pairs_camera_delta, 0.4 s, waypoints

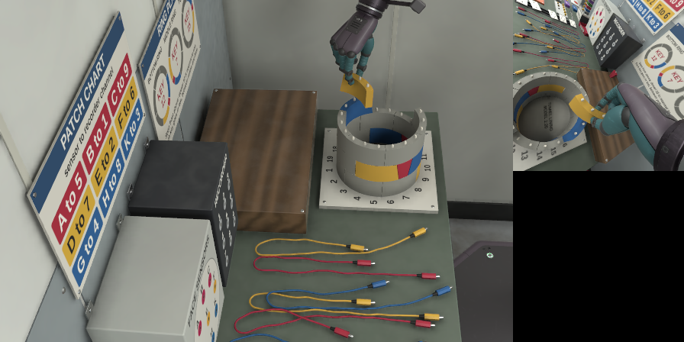R 217 -208 1454, 7 73 68, -72 51 -47, 4, tips 15 34 124, 16 61 125, 7 45 63, -10 42 56, -22 42 51. Base. Camera 1064, -7 -70 -71

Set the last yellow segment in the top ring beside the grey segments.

position x=+92 y=-12 z=+9 rotation rx=-1.7 ry=-8.5 rz=-9.8 grip=-3 thumb thumb_x=+1 thumb_y=+11 thumb_z=-3 index index_x=+1 index_y=-11 index_z=-4 middle middle_x=+0 middle_y=-1 middle_z=+1 ring ring_x=+0 ring_y=-1 ring_z=+0 little little_x=+1 little_y=-1 little_z=+0 | base forward=+0 left=+1 turn_left=+0.0
